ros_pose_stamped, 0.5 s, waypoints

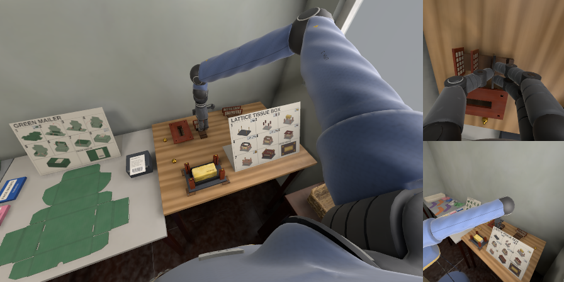R 854 -216 897, 10 0 -99, -99 -3 -10, 0, tips 0 -12 175, 15 10 177, -15 10 177. Base. Head -19 48. Camera 133 -32 1589, 63 -22 -75, -33 -94 0
pose: {position: {x: 0.8544, y: -0.2163, z: 0.8971}, orientation: {x: -0.717, y: 0.695, z: -0.037, w: 0.035}}
gripper: {position: 0.0000}
thumb: {thumb_x: 0.0000, thumb_y: -0.0116, thumb_z: 0.1754}
index: {index_x: 0.0152, index_y: 0.0102, index_z: 0.1774}
middle: {middle_x: -0.0152, middle_y: 0.0101, middle_z: 0.1775}
base: {forward: 0.0000, left: 0.0000, turn_left: 0.000}
head: {pan: -0.337, tilt: 0.836}

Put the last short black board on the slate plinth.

pose: {position: {x: 0.7549, y: -0.2028, z: 0.9386}, orientation: {x: -0.883, y: 0.470, z: -0.008, w: 0.015}}
thumb: {thumb_x: 0.0000, thumb_y: 0.0051, thumb_z: 0.1672}
index: {index_x: 0.0152, index_y: -0.0030, index_z: 0.1713}
middle: {middle_x: -0.0152, middle_y: -0.0031, middle_z: 0.1713}
